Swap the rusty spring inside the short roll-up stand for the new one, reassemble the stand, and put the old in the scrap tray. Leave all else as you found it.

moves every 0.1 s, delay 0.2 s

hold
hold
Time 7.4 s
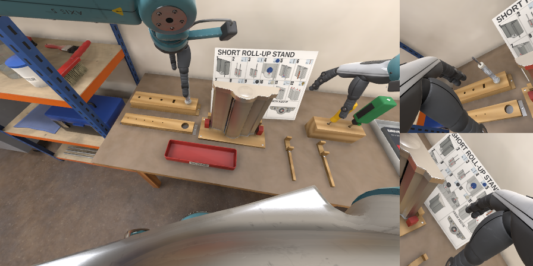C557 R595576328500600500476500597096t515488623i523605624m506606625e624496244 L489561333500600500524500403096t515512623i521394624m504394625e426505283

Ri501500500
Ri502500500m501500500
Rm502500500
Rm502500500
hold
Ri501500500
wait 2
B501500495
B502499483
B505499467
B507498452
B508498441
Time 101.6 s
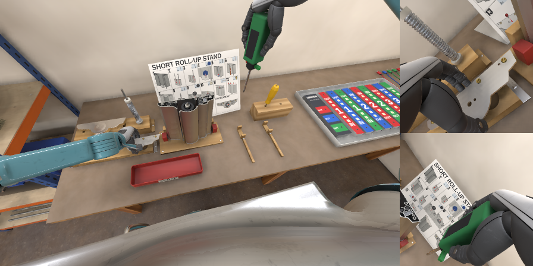C557 R538549349499600500447499585036t514520624i523570625m506571625e611534302 L431643327502600503521502402062t515491624i523415625m507415625e385564257

L500508500t500490500e502504499
L499505500t501489499i500506500m500505499e501503500
L500503500t501488499e500502500
L500501500501500499500
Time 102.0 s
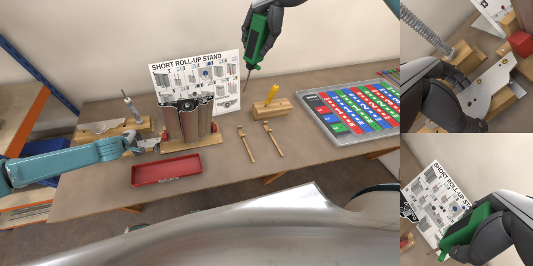C557 R538549349499600500447499585036t514520624i523570625m506571625e611534302 L431648327502600503521502402062t515491625i524415625m507415625e387567257

Lt501490500
L500500499500500500500t500492500i499505500m499504500
Lt500493500i499504500
Lt500491500
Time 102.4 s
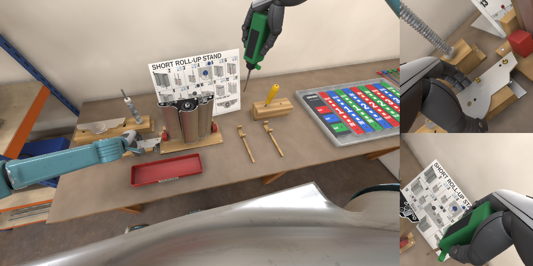C557 R538548349499600500447499585036t514520624i523570625m506571625e611533302 L431648327503600504521503402061t515491624i524415625m507415625e387567257

Lt500495500i500502500m500502500
Lt500499500i501500500m501500500
Lt500501500i500499500m501499500
Lt500502500i500499500m500498500
Lt500502500i500498500m500498500
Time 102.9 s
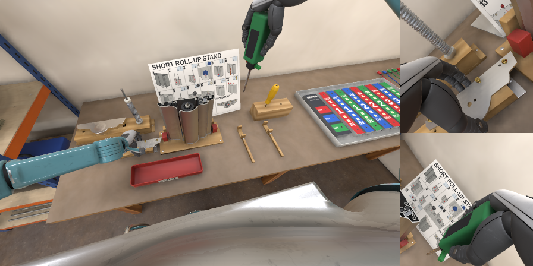C557 R538548349499600500447499585036t514520624i523570625m506571625e611533302 L431648327503600503521502402063t515492625i524415625m506414625e387567257

L500500500t500503500i500497500m500497500
Lt500505500i500494500m500495500
hold
hold
hold
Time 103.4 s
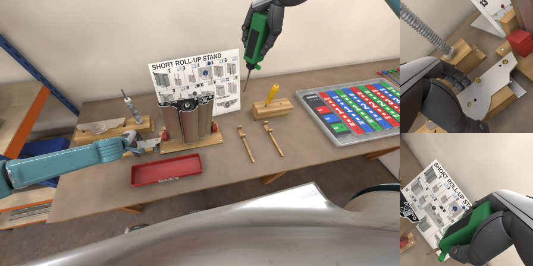C557 R538549349499600500447499585036t514520624i523570625m506571625e611533302 L431648327503600503521503402071t515496625i524410625m507410625e387567257

L500498500
L500492500
L500485500
L500479500
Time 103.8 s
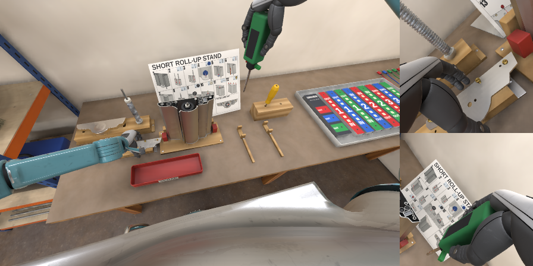C557 R538549349499600500447499585036t514520624i523570625m506571625e611533302 L431647327503600503521502402076t515499625i524408625m507408625e387567257

L499478500
L500482500e495488501
L500488500
hold
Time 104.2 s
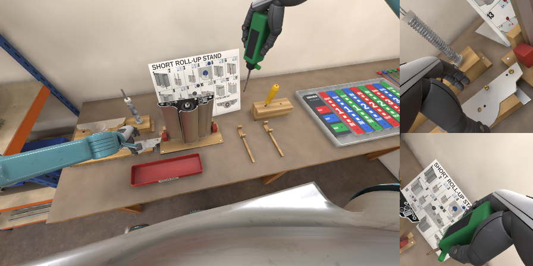C557 R538548349499600500447499585036t514520624i523570625m506571625e611533302 L431639327503600503521503402076t515499625i524408625m507408625e384564256

hold
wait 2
Lt500503500i498496500m499510499
Lt500508500i495492500m498532485
Lt500511499i493489499m499545462
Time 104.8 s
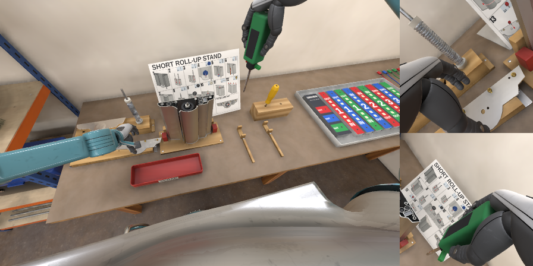C557 R538548349499600500447499585036t514520624i523570625m506571625e611533302 L431637327503600503521503402076t515499625i524408625m507408625e384561257

Lt501510498i494491498m501534455
L500499500t500506499m501515470
hold
Lt500501500m500501494
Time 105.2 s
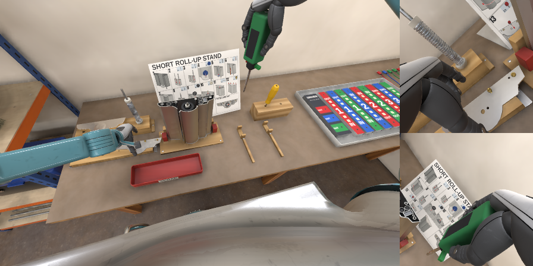C557 R538548349499600500447499585036t514520624i523570625m506571625e611533302 L431637327503600503521503402070t515509624i517395624m505453590e384561257

hold
L500496500500502500500t500495501i499506501
Rt501531490i499485496 L502489500500505500500t500490501i499512501
L504479499500510501500t500487501i499512500
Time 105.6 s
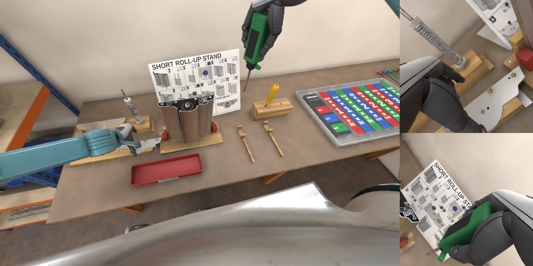C557 R538548349499600500447499585036t514520624i523570625m506571625e611533302 L431637327503600503521503402071t515512623i516396624m506456575e384561257

L505469500500515501500t500488501i500507499
L506463500499519501500i500507499
L507460499499520501500t500495499i500511500e491470497
L507460499500519501500t500492499i500511500e492470497
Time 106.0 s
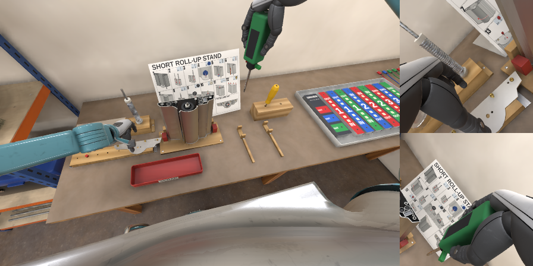C557 R538548349499600500447499585036t514520624i524570625m507571625e610533302 L433628327502600503507503400050t515498626i515410625m506456575e381556256

L506461500500519501500t500491499i500505500e494471498
L506461500499520501500t500490500i500503500
L506460500499520501500t500499500i500505500m500500499
Rt503531491 L509462501499519501500t500501500i500502500
